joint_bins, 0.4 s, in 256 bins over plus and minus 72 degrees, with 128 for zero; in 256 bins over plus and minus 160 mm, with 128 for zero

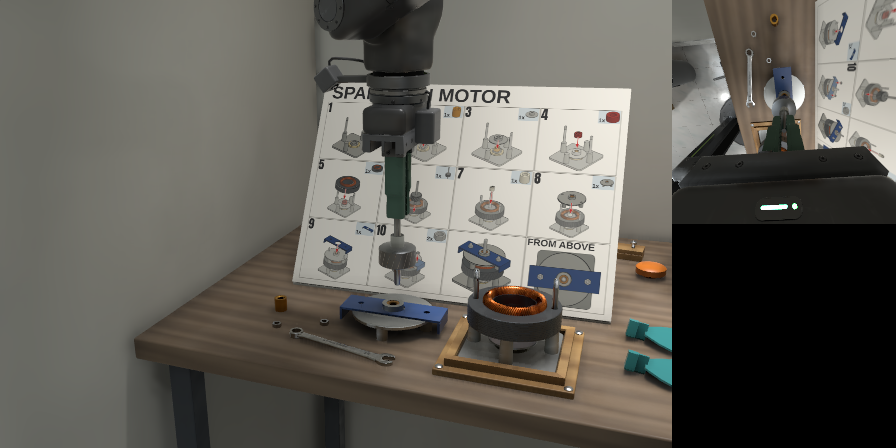R joints -63 30 85 0 65 -27, 335 398 152, 0 0 -100, 100 1 0, 7. Torso joints 435. Base. Camera -423 157 383, 88 37 -30, 38 -92 -2

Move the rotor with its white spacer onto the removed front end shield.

128 130 128 128 126 128 1 128 128 128 128
